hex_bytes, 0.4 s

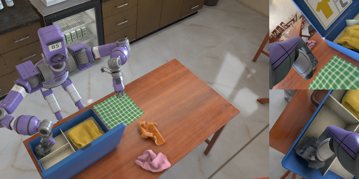R -537 1436 698, -59 67 -44, 54 74 41, 6, tips 16 31 125, 22 52 126, 3 52 126, -13 47 121. L -70 1258 991, 3 100 -9, -29 9 95, 0, tips 21 -44 80, 17 -48 125, 6 -43 74, -10 -40 66. Base. Camera 1486, 3 77 64, 100 -3 0

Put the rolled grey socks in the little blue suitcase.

7F584A7E86787F480DFFF800800800800800800800800800800800800800800800800800800FFF800800800800800800800800800800800800800800800
